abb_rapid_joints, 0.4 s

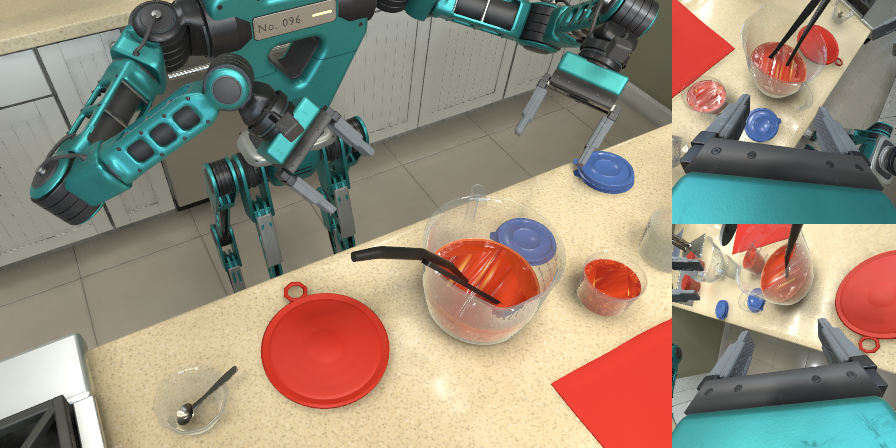R joints 66 45 -45 129 -106 77 59, 427 -71 203, 45 58 -68, 39 -81 -44, 90. L joints 62 54 -32 94 -78 86 -23, 510 235 214, 28 -67 -69, -86 -49 12, 90. Torso joints 211. Camera 960 -345 773, -60 29 -75, 44 90 -1
T_ROB_R: MoveAbsJ [65.7,45.4,-45.2,128.7,-105.7,77.5,58.6], vmax, fine, tool0;
T_ROB_R: g_MoveTo 90.0;
T_ROB_L: MoveAbsJ [61.8,54.2,-31.8,94.0,-78.4,86.4,-23.0], vmax, fine, tool0;
T_ROB_L: g_MoveTo 90.0;
Set_torso [211.3];

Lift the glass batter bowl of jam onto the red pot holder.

T_ROB_R: MoveAbsJ [74.9,28.4,-55.7,117.5,-119.4,90.5,78.5], vmax, fine, tool0;
T_ROB_R: g_MoveTo 86.0;
T_ROB_L: MoveAbsJ [70.6,45.4,-38.8,83.0,-86.5,90.1,-20.1], vmax, fine, tool0;
T_ROB_L: g_MoveTo 86.0;
